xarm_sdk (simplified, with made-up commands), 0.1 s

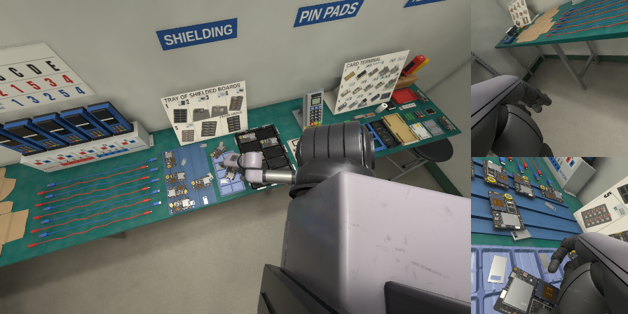R 275 -361 32, 0 0 -100, 98 -21 0, 29, tips 16 16 109, 24 77 110, 5 44 74, -11 40 66, -27 38 60. L 299 360 194, 0 0 -100, -100 0 0, 96, tips 15 12 123, 26 -105 124, 5 -106 125, -16 -106 122, -40 -102 103. Base. Head -76 66. Camera 174 -58 900, 10 -40 -91, -97 -24 0
right.set_servo_cartesian([275.2, -361.4, 32.0, 179.8, -0.2, 78.1])
right.set_gripper_position(259)
right.move_thumb(15.7, 16.3, 108.9)
right.move_index(23.7, 77.2, 109.7)
right.move_middle(5.0, 43.8, 74.3)
right.move_ring(-11.3, 40.1, 65.9)
right.move_little(-27.1, 37.7, 59.5)
left.set_servo_cartesian([299.3, 359.5, 193.9, 180.0, 0.0, -90.0])
left.set_gripper_position(850)
left.move_thumb(15.0, 12.0, 123.1)
left.move_index(25.9, -105.5, 124.4)
left.move_middle(5.0, -106.2, 125.3)
left.move_ring(-16.1, -106.3, 121.7)
left.move_little(-39.7, -102.0, 103.2)
base.move(0.0, 0.0, 0.0)
head.move(-76.0, 65.8)

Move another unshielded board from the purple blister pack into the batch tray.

right.set_servo_cartesian([274.6, -361.6, 28.4, 180.1, -0.1, 78.1])
right.set_gripper_position(263)
right.move_thumb(15.7, 16.2, 108.9)
right.move_index(23.7, 77.3, 109.7)
right.move_middle(5.0, 43.8, 74.4)
right.move_ring(-11.5, 40.1, 65.4)
right.move_little(-27.3, 37.6, 58.9)
base.move(0.0, 0.1, 0.0)
head.move(-75.9, 65.8)
